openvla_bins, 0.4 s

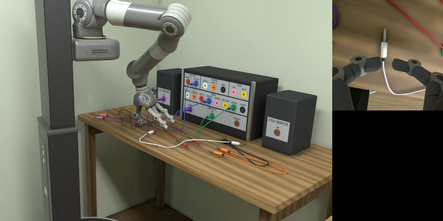R -80 68 1791, 18 91 38, 82 7 -57, 18, tips 0 -23 157, 30 123 158, 0 18 159, -30 123 158. Camera 599, 3 -96 -27

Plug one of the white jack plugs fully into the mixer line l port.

128 154 136 166 133 101 38 128 128 128 128 128 128 128 128 128 128 128 128
